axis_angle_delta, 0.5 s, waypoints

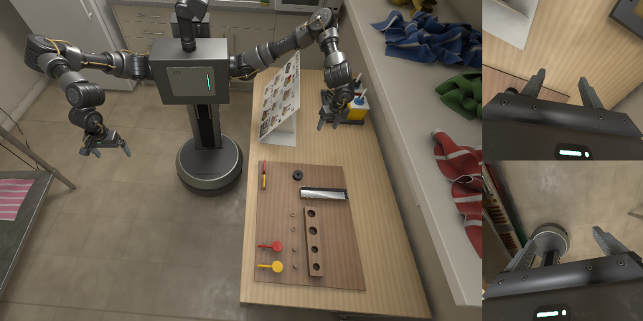R 511 -300 154, 0 0 -100, 0 -100 0, 110. L 375 621 134, 0 0 -100, -11 99 0, 64. Base. Camera 1076 177 949, -54 4 -84, 5 100 2

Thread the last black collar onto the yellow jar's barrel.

right position: 0.0 0.0 0.0; rotation: 0.85 0.53 -0.05 0.1
left position: 15.3 -11.8 -4.9; rotation: -0.67 -0.73 -0.13 0.4
base: 0.0 0.0 0.0
